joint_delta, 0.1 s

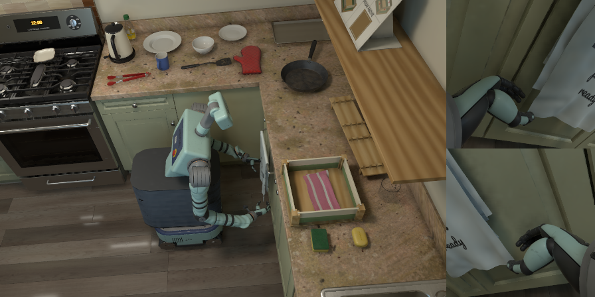R joints 18 7 -1 73 127 -40 -32, 503 -108 385, 23 93 -27, 97 -24 0, 31, tips 13 17 104, 18 61 105, 3 61 105. L joints 18 14 -3 71 -64 41 123, 504 154 385, 25 -93 -27, -97 -26 -1, 31, tips 13 -17 104, 18 -61 105, 4 -61 105. Torso joints 21. Base. Camera 325 -1389 2421, -2 65 -76, 100 -5 -7

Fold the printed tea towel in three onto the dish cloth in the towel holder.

R502494497498495504497499t500500500i500500500m500500500 L501495496502499493502501t500500500i500500500m500500500 B500500500
